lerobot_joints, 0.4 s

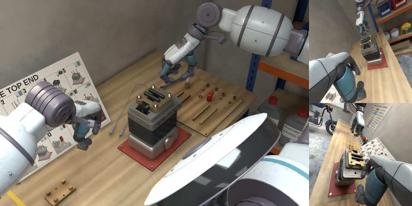R joints 6 103 41 103 129 -71 -46, 636 -434 1039, 0 1 -100, 43 90 1, 14, tips 24 34 133, 26 82 135, 9 55 92. L joints 133 39 -76 119 91 -69 23, 617 -43 1047, 1 0 -100, -49 87 0, 12, tips 24 -35 134, 26 -81 136, 9 -54 93. Torso joints 289. Base. Camera -30 322 1786, 55 -53 -65, -70 -71 -1
{"right_j1.pos": 5.7, "right_j2.pos": 102.6, "right_j3.pos": 41.4, "right_j4.pos": 102.8, "right_j5.pos": 129.2, "right_j6.pos": -70.6, "right_j7.pos": -45.9, "right_grip.pos": 12, "right_thumb_x.pos": 24.0, "right_thumb_y.pos": 34.1, "right_thumb_z.pos": 133.5, "right_index_x.pos": 26.0, "right_index_y.pos": 82.2, "right_index_z.pos": 135.0, "right_middle_x.pos": 8.8, "right_middle_y.pos": 54.6, "right_middle_z.pos": 92.5, "left_j1.pos": 133.3, "left_j2.pos": 39.1, "left_j3.pos": -75.6, "left_j4.pos": 118.9, "left_j5.pos": 90.5, "left_j6.pos": -69.3, "left_j7.pos": 22.6, "left_grip.pos": 10, "left_thumb_x.pos": 24.2, "left_thumb_y.pos": -35.1, "left_thumb_z.pos": 133.7, "left_index_x.pos": 25.9, "left_index_y.pos": -81.1, "left_index_z.pos": 135.8, "left_middle_x.pos": 8.7, "left_middle_y.pos": -54.0, "left_middle_z.pos": 92.9, "t1.pos": 288.6, "forward.pos": 0.0, "left.pos": 0.0, "turn_left.pos": 0.0}

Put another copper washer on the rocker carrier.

{"right_j1.pos": -1.8, "right_j2.pos": 104.2, "right_j3.pos": 40.3, "right_j4.pos": 90.1, "right_j5.pos": 135.2, "right_j6.pos": -76.3, "right_j7.pos": -67.9, "right_grip.pos": 12, "right_thumb_x.pos": 24.1, "right_thumb_y.pos": 33.8, "right_thumb_z.pos": 133.5, "right_index_x.pos": 26.0, "right_index_y.pos": 82.3, "right_index_z.pos": 134.9, "right_middle_x.pos": 8.8, "right_middle_y.pos": 54.8, "right_middle_z.pos": 92.6, "left_j1.pos": 133.3, "left_j2.pos": 39.1, "left_j3.pos": -75.6, "left_j4.pos": 118.8, "left_j5.pos": 90.6, "left_j6.pos": -69.3, "left_j7.pos": 22.6, "left_grip.pos": 10, "left_thumb_x.pos": 24.3, "left_thumb_y.pos": -34.4, "left_thumb_z.pos": 133.8, "left_index_x.pos": 26.0, "left_index_y.pos": -81.1, "left_index_z.pos": 135.8, "left_middle_x.pos": 8.7, "left_middle_y.pos": -54.0, "left_middle_z.pos": 93.1, "t1.pos": 288.6, "forward.pos": -0.1, "left.pos": -0.1, "turn_left.pos": 0.0}
